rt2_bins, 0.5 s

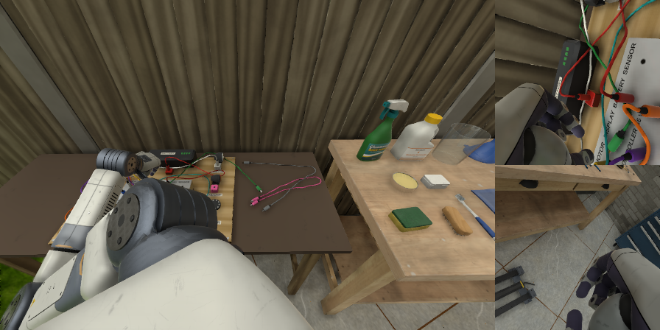R 392 -471 1092, 0 0 -100, 100 0 0, 6, tips 18 32 106, 18 62 108, 7 44 74, -10 40 66, -22 39 59. L 34 687 921, -28 38 -88, -83 -55 3, 6, tips 15 -32 124, 16 -62 125, 6 -44 74, -10 -40 66, -22 -39 60. Base. Head 58 43. Camera 93 70 1447, 38 62 -69, 85 -52 0

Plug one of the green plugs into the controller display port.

0 128 128 128 128 128 128 237 128 128 128 128 128 128 128 128 128 128 128 128 128 128 128 129 129 106 125 126 121 231 128 128 128 128 128 128 128 128 128 128 128 128 128 128 128 128 128 128 128 128
